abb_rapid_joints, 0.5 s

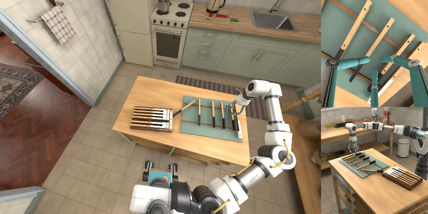R joints 112 60 -93 58 -88 100 -92, 636 -498 107, -1 1 -100, 1 -100 -1, 26, tips 0 -19 200, 17 10 199, -16 10 199. Torso joints 225. Base. Camera 185 -3 909, 47 5 -88, 10 -99 -1
MoveAbsJ [112.1,60.1,-93.1,58.5,-88.5,100.3,-92.4], vmax, fine, tool0;
g_MoveTo 26.0;
Set_thumb [0.0,-19.4,199.7];
Set_index [17.1,9.6,199.4];
Set_middle [-16.5,9.9,198.9];
Set_torso [225.3];
Set_base [0.0,0.0,0.0];

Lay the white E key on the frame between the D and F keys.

MoveAbsJ [110.4,58.3,-93.2,39.3,-91.1,98.0,-106.0], vmax, fine, tool0;
g_MoveTo 26.1;
Set_thumb [0.0,-19.3,199.8];
Set_index [17.2,9.6,199.4];
Set_middle [-16.8,9.9,199.0];
